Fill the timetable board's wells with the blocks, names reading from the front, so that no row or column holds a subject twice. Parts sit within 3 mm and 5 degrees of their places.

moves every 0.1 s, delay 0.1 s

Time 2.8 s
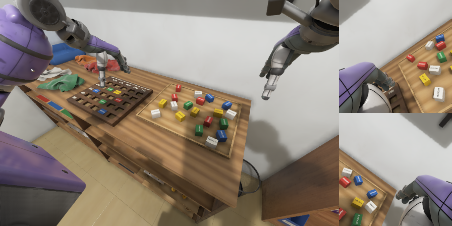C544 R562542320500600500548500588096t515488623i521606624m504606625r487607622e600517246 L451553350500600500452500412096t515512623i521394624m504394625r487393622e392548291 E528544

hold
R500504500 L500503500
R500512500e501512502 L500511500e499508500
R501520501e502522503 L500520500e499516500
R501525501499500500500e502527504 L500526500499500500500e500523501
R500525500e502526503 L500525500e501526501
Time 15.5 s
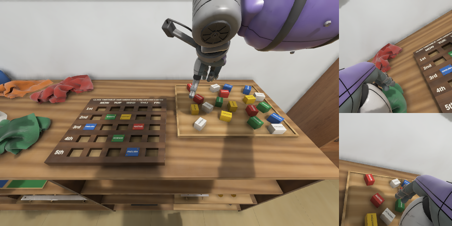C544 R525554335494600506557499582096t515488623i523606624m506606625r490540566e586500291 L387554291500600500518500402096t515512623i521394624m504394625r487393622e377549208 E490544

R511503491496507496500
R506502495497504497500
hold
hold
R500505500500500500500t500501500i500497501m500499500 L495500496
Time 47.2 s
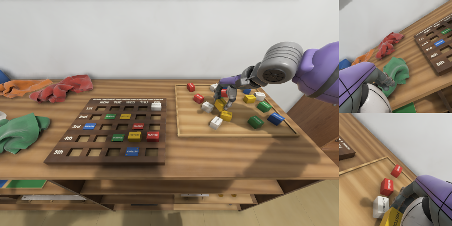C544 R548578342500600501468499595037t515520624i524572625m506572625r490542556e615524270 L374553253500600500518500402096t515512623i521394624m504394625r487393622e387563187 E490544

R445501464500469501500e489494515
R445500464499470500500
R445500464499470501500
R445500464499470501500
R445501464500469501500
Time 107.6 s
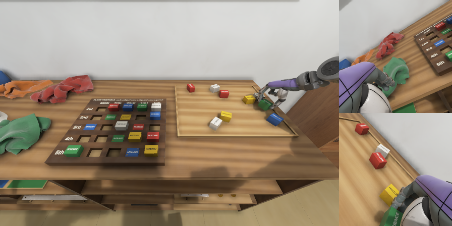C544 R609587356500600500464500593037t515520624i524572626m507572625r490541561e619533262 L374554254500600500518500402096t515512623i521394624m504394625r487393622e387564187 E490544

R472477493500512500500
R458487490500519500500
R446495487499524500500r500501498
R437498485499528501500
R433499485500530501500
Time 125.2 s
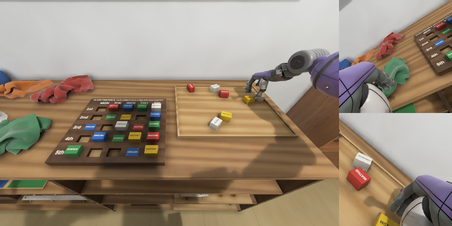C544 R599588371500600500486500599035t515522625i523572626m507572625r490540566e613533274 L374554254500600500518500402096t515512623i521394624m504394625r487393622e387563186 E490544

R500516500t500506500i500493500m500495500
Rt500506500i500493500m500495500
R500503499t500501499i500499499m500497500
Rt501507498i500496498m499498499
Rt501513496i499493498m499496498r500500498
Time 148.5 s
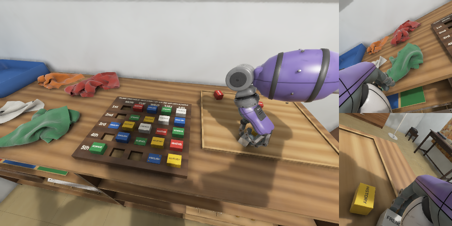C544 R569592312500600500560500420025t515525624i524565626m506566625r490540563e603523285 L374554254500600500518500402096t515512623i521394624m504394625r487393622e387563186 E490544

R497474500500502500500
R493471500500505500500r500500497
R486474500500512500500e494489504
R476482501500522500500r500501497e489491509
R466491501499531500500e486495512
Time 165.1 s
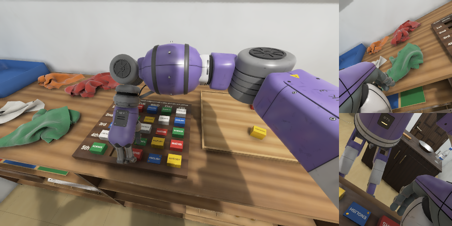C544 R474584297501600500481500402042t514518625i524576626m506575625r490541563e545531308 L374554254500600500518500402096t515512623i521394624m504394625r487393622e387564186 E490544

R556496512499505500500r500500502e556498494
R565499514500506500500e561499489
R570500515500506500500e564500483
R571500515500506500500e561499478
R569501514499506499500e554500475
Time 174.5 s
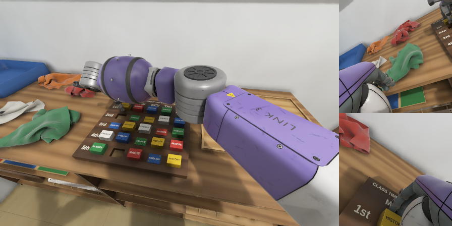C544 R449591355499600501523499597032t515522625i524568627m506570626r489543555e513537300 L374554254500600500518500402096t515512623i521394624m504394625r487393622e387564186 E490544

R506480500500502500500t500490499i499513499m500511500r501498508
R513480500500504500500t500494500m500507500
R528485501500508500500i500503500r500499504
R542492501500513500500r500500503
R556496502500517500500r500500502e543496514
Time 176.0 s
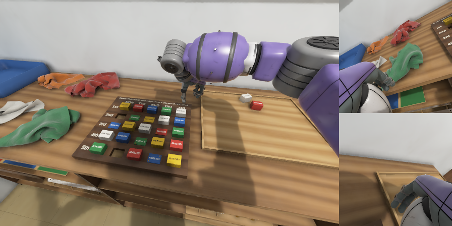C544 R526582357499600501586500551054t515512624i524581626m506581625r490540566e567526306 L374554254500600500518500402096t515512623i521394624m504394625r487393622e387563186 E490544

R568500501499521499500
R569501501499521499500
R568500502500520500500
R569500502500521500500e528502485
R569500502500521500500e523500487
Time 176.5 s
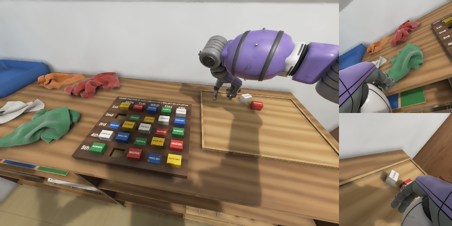C544 R561582358499600501599500516054t515512624i524581626m506581625r490540566e585525299 L374554254500600500518500402096t515512623i521394624m504394625r487393622e387563186 E490544

R567500502499520499500e518500488
R566501501499520499500e514501490
R560502501500518500500
R550505501500515500500
R535508501500511499500
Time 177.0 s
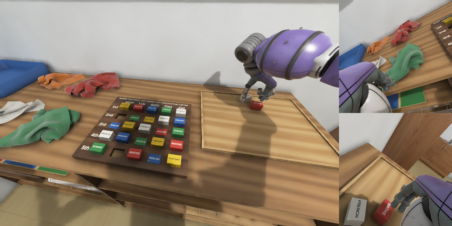C544 R595582359499600500598501481054t515512624i524581626m506581625r490540566e594526293 L374554254500600500518500402096t515512623i521394624m504394625r487393622e387564186 E490544

R520510501500506499500
R509507500
R503502500
hold
hold
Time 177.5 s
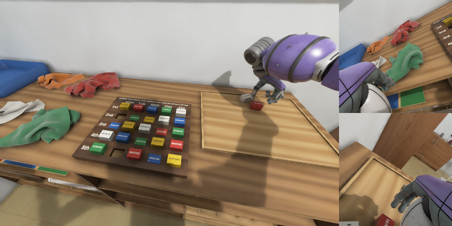C544 R603585359500600500596500473054t515512624i524581626m506581625r490540566e595528293 L374554254500600500518500402096t515512623i521394624m504394625r487393622e387564186 E490544

hold
hold
R499500500
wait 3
R499510502t500505500i500495500m500495500
R499519503
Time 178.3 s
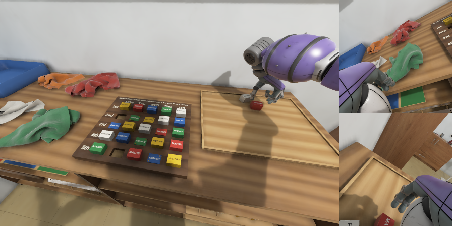C544 R602586359500600500596500473054t515512624i524581626m506581625r490540566e595528293 L374554254500600500518500402096t515512623i521394624m504394625r487393622e387564186 E490544

R500520502t500505500i500495500m500495500
R500515501t500504500i500494500m500495500
R500508500t500504500i500494500m500495500
R500503500t500504500i500494500m500495500
Rt500499500i500499500m500498500
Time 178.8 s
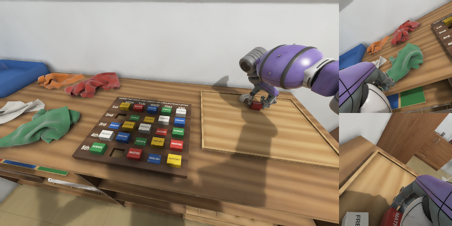C544 R602593360500600500596500473039t515518625i524572626m506573625r490540566e593532294 L374554254500600500518500402096t515512623i521394624m504394625r487393622e387564186 E490544

Rt500506499i499497499
Rt501512498i499495499m500497499r500500497
Rt501516497i499493498m500494498
R500498500r500500497
R500489500t501515497i499491498m500493498r500500497
R499478500
R494471499500497500500r500500497e504483496
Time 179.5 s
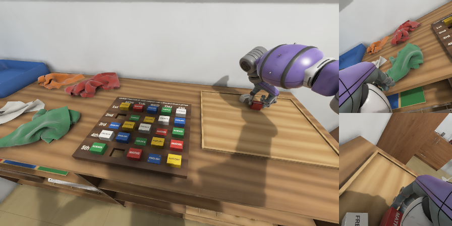C544 R602592360500600500596500473037t515520624i524572625m507572625r490540562e593531294 L374554254500600500518500402096t515512623i521394624m504394625r487393622e387564186 E490544

R486470498500492500500m499493498r500500497
R472477497500483500500
R457487496500475500500r500501498
R444495494499467500500
R436498493499462500500e503494497
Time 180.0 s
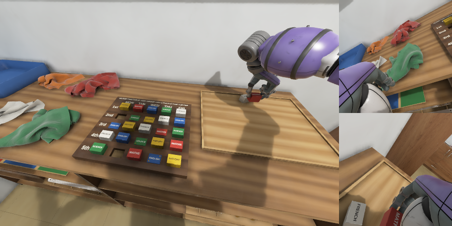C544 R591580359500600500600500496037t515520624i524571625m506572625r490541558e596525291 L374554254500600500518500402096t515512623i521394624m504394625r487393622e387564186 E490544

R430499492500459500500r500501499e498493501
R430500492500459500500
R430500492499459500500
R431500492499459500500r500501499
R429500492500458500500e486495510
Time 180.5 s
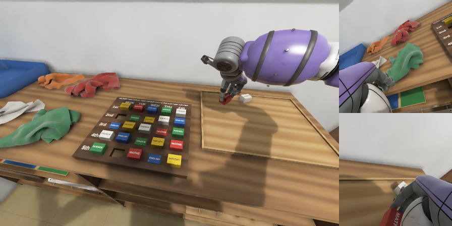C544 R557579355502600500579499562037t515520624i524571625m506572625r490542557e595523292 L374554254500600500518500402096t515512623i521394624m504394625r487393622e388564186 E490544

R429501492500458501500e484495510
R429500492500458501500e482497511
R431500492500459501500e479498512
R431501492500459500500
R431500493500459500500
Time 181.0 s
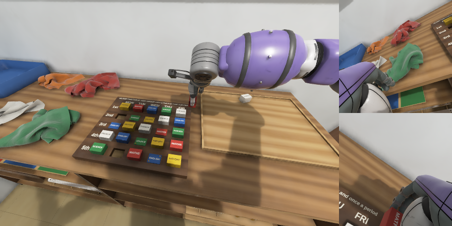C544 R520579350502600501515499599037t515520624i524571625m506572625r490543556e586522298 L374554254500600500518500402096t515512623i521394624m504394625r487393622e387564186 E490544

R431500493500459501500e472503513
R431500493500459501500e467500513
R430500493500459501500
R429500493500458501500
R430500493500459501500
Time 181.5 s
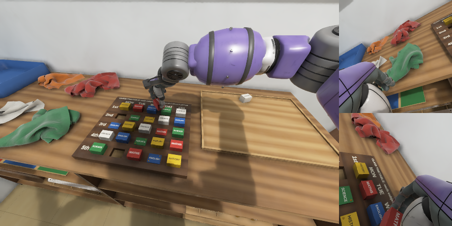C544 R484579346502600502444499583037t515520624i524571625m506572625r490543556e570522305 L374554254500600500518500402096t515512623i521394624m504394625r487393622e387563186 E490544

R432501494501460501500
R439505495501464502500e449516505
R448511496500470502500e451519501
R463518498500479501500
R478522499500487501500
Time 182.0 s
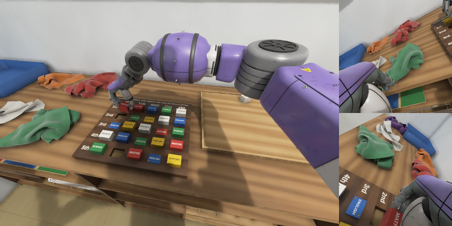C544 R452581342499600503405499530037t515520624i524571625m506572625r490543556e544529308 L374554254500600500518500402096t515512623i521394624m504394625r487393622e387563186 E490544

R491516500500494501500
R497506500
hold
hold
hold
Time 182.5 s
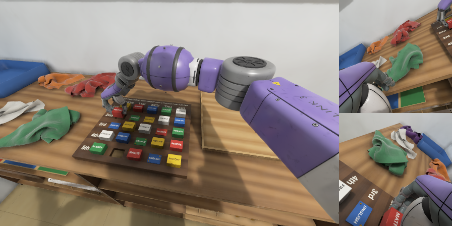C544 R445587342498600502402498519037t515520624i524571625m506572625r490543556e537535308 L374554254500600500518500402096t515512623i521394624m504394625r487393622e387564186 E490544

R501502500499500499500
R501504500498500498500
R500505500
R500506500
R500506500
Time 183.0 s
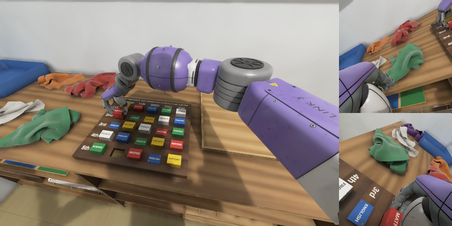C544 R446589342500600501402500519037t515520624i524571625m506572625r490543556e537535307 L374554254500600500518500402096t515512623i521394624m504394625r487393622e388564186 E490544

R500506500
R500506500
R500506500
hold
R500501500
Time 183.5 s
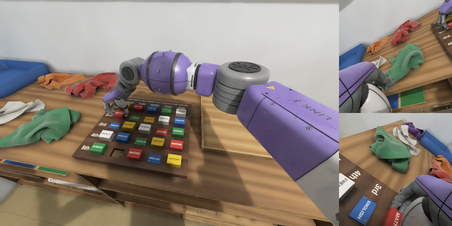C544 R446592342500600500402500519037t515520624i524571625m506572625r490543556e536537307 L374554254500600500518500402096t515512623i521394624m504394625r487393622e388564186 E490544

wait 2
R500501500t501511498i500494499m500495498
Rt500503500i500498500m500498500
Rt500499500i500501500m500501500
R500500500t500499500i500502500m500502500
R500498500t500498500i500502500m500502500
R500495500t500498500i500502500m500503500
R500489500t500496500i500505500m500505500r500499502
R501483500t500497500i500505500r500499505
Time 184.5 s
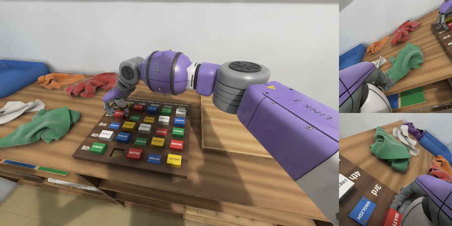C544 R446591342500600501402500519044t514516624i524574625m506575625r490543556e536537307 L374554254500600500518500402096t515512623i521394624m504394625r487393622e387564186 E490544

R506480501500502500500r500499505
R513481503500503500500r500499505e513485503
R528486506500506500500t501500500r500499505e526486504
R541491509499509500500r500499504e540489502
R555497512499511500500r500499503e551493499
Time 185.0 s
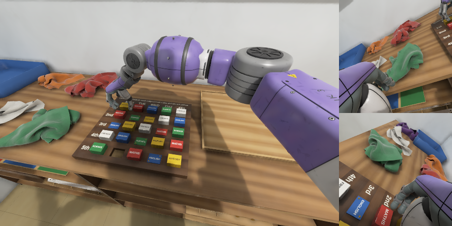C544 R454582343500600501403500525050t515514624i524579625m506579625r490541564e543531308 L374554254500600500518500402096t515512623i521394624m504394625r487393622e388563186 E490544

R563499514500513500500
R566500514500514500500
R568501514499514499500
R566500513499513499500e548496485
R567500514499514500500e548496481
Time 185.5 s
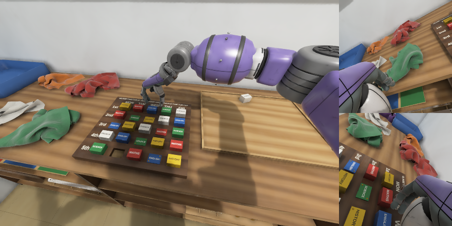C544 R487582350500600501412500547050t515514624i524579625m506579625r490540566e571529305 L374554254500600500518500402096t515512623i521394624m504394625r487393622e387564186 E490544

R565500514500514500500e544499479
R568500515500515500500e540500478
R567500515500514499500e536499477
R567500515499514500500e533499476
R567501514499514500500
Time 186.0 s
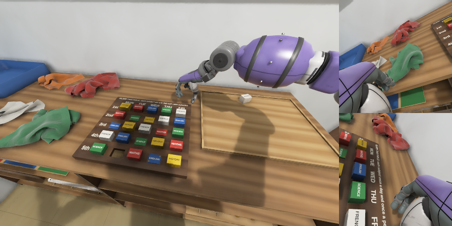C544 R521582358500600501426500568050t515514624i524579625m506579625r490540566e593528294 L374554254500600500518500402096t515512623i521394624m504394625r487393622e388564186 E490544

R565500514500514500500
R566500514500514499500
R566500514500514499500
R568500515500514500500e515499484
R568500515500514500500
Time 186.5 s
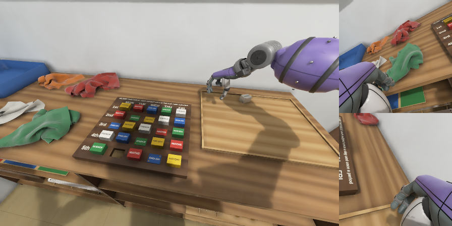C544 R556582365500600500446500584050t515514624i524579625m506579625r490540566e606530282 L374555254500600500518500402096t515512623i521394624m504394625r487393622e388564186 E490544

R565499514500514500500
R565501513500514499500
R559502513500512499500
R549505511500510499500
R534508508500507500500
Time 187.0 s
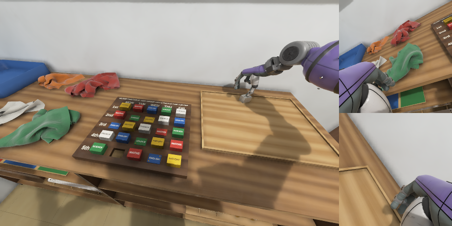C544 R588582372500600500467500594050t515514624i524579625m506579625r490540566e610530277 L374554254500600500518500402096t515512623i521394624m504394625r487393622e387564186 E490544

R519511504500505500500
R508507502
R503503501
hold
hold
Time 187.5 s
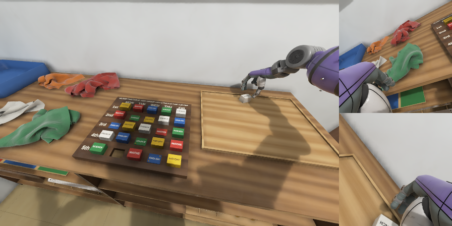C544 R596586374500600500473500596050t515514624i524579625m506579625r490540566e610532278 L374554254500600500518500402096t515512623i521394624m504394625r487393622e387564186 E490544

R500509500t500503500i500497500m500498500e500500500
R500518500t500505500i500495500m500495500e499502501
R500520501t500505500i500495500
R500515501t500505500i500495500m500495500
R500510500t500504500i500495500m500495500
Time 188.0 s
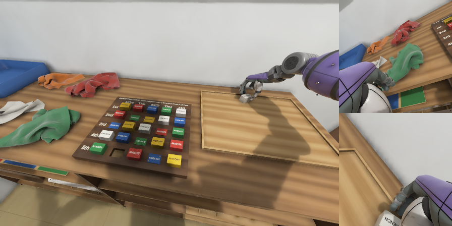C544 R596592374500600500472500596041t515518624i524574625m506574625r490540566e609533278 L374554254500600500518500402096t515512623i521394624m504394625r487393622e387563186 E490544

Rt500504500i500495500m500495500
Rt500504500i500495500m500495500
Rt500504500i500495500m500495500
Rt500504500i500495500m500495500
Rt500501500i500495500m500495500
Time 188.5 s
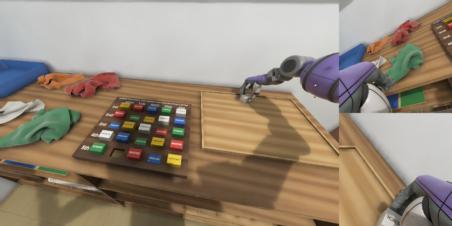C544 R596593374500600500472500596028t515524625i524567626m506567625r490540566e609534279 L374554254500600500518500402096t515512623i521394624m504394625r487393622e387564186 E490544

Rt500504499i499498499m500499499
Rt500510498i499497499m500498499r500500498
Rt501516496i499495498m500496498r500500497
Ri499494498m500494498
R500493500t501515497i499492498m500493498r500500497
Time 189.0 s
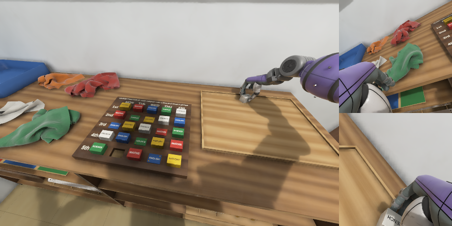C544 R596593374500600500472500596026t515525624i524566625m506566625r490540563e609534278 L374554254500600500518500402096t515512623i521394624m504394625r487393622e387564186 E490544

R500483500t501514497r500500497
R497474498501498500500
R492470495500495500500r500500497
R481474490500489500500
R468482484500483500500r500501497
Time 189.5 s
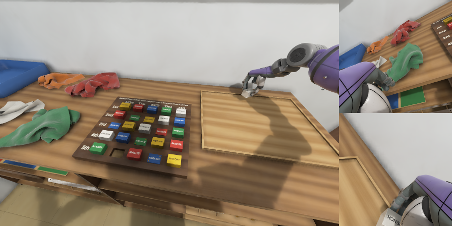C544 R594582373500600500468500595025t515525624i524565625m507566625r490540559e610531277 L374554254500600500518500402096t515512623i521394624m504394625r487393622e387564186 E490544

R455491476499476500500e505495492
R445496471499470500500
R439499467499466500500m499493497r500501499
R437500466500465500500
R436501466499465501500
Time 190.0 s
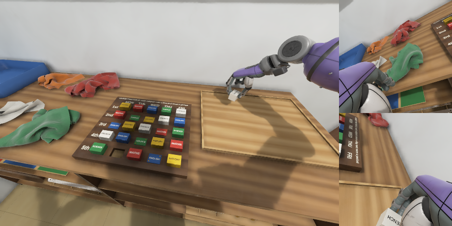C544 R568579359501600500427501568025t515525624i524565625m506566625r490542557e612530275 L374554254500600500518500402096t515512623i521394624m504394625r487393622e387564186 E490544

R437501467499466501500r499501499e489500515
R436501467499466500500e484499520
R437500466499466500500e481500522
R435500465499465501500e475502527
R437501466499465501500e470502529
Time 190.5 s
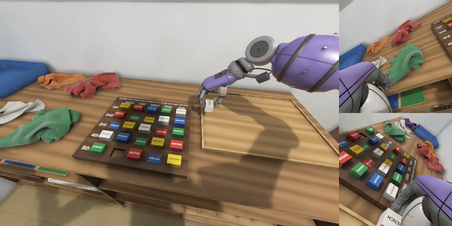C544 R535579341501600500401501514025t515525624i524565625m506566625r489543556e606530282 L374554254500600500518500402096t515512623i521394624m504394625r487393622e387564186 E490544

R437500467499465500500e463502532
R438500467500466500500e458502532
R436501466500466500500e453503531
R437500466500466500500e445502530
R438499467499466500500e440502526
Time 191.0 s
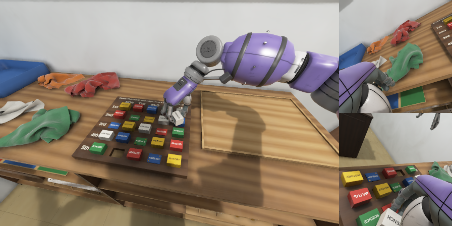C544 R503579324501600501411501454025t515525624i524565625m506566625r489543556e587531298 L374554254500600500518500402096t515512623i521394624m504394625r487393622e387563186 E490544

R436500466499465500500e431502523
R438500467500467500500e429502516
R437500466500466500500e423501509
R442503469500469500500e423502502
R449508473500473500500e430504495
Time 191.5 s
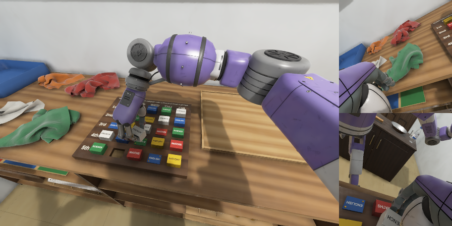C544 R470579307501600500455501411025t515525624i524565625m506566625r489543556e551532308 L374554254500600500518500402096t515512623i521394624m504394625r487393622e387564186 E490544

R460515478501478501500e444507492
R474520485501486501500
R487519493500493500500
R495510497500497500500
hold
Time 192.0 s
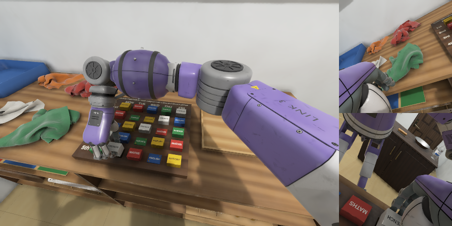C544 R455587299501600501482501402025t515525624i524565625m506566625r489543556e526536305 L374554254500600500518500402096t515512623i521394624m504394625r487393622e387563186 E490544

R500500500
hold
hold
R501501501
R502503502500500501500
R502505502
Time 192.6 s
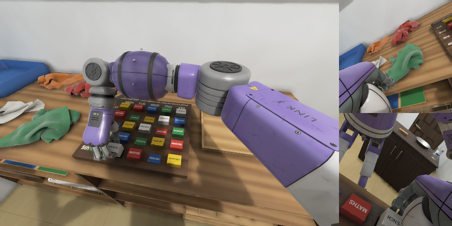C544 R455587299501600501482501402025t515525624i524565625m506566625r489543556e525536305 L374554254500600500518500402096t515512623i521394624m504394625r487393622e387563186 E490544

R501506501500500501500
R500506500
R500506500
R500506500
R500506500
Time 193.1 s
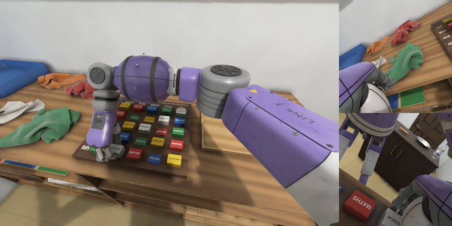C544 R456590299499600501482501402025t515525624i524565625m506566625r489543556e526538305 L374554254500600500518500402096t515512623i521394624m504394625r487393622e387563186 E490544

R500505500
hold
hold
hold
R500501500t501507498i500496499m500497499
Rt499500500i500499500m500499500
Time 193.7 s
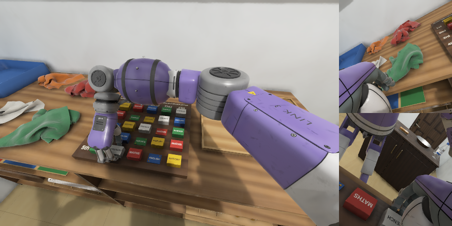C544 R456592299499600501482501402025t515525624i524565625m506566625r489543556e526539305 L374554254500600500518500402096t515512623i521394624m504394625r487393622e387563186 E490544

Rt500499500i500501500m500501500
R500500501t500499500i500502500m500502500
R500498501t500499500i500503500m500503500
R500495500t500498500i500503500m500503500
R500489500t500492500i500509500m500508500r500499504
R500483500t500491500i500511500m500510500r500499505
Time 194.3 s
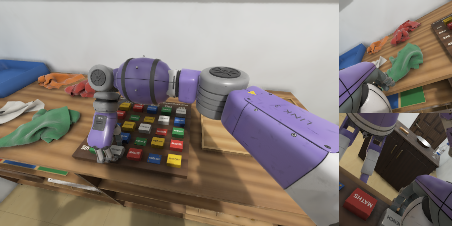C544 R456591299500600501482501402031t515523624i524569626m506569625r489543556e526539305 L374554254500600500518500402096t515512623i521394624m504394625r487393622e387563186 E490544

R500478500r501499505e501487501
R501477500t500497500r501499505e502486501
R506483499r500499505e507491502
R513491499r500499504e513495504
R526493499e526496507
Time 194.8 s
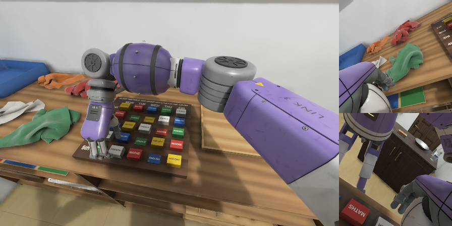C544 R456582299499600501482501402050t515514624i524580626m506579625r490541563e528534306 L374554254500600500518500402096t515512623i521394624m504394625r487393622e388564186 E490544

R539491498499500500500e542497507
R553487496r500500501e554495506
R561485496e561494502
R566485496e565494497
R567485496e563494492
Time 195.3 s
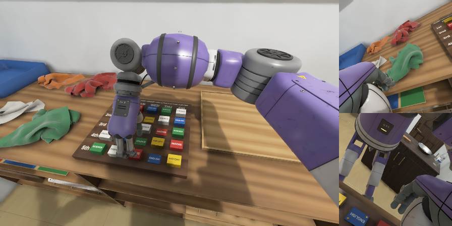C544 R478576298499600501482501402050t515514625i524580626m506579625r490540566e550531308 L374554254500600500518500402096t515512623i521394624m504394625r487393622e387564186 E490544

R566485495e560494487
R567485495e561495481
R567484495e558493476
R563485496
R557487496
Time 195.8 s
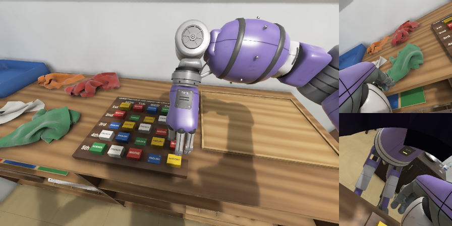C544 R512568295499600501482501402050t515514625i524580626m506579625r490540566e582528300 L374554254500600500518500402096t515512623i521394624m504394625r487393622e387564186 E490544

R549488497
R535492498
R521495499
R509498500
R503499500
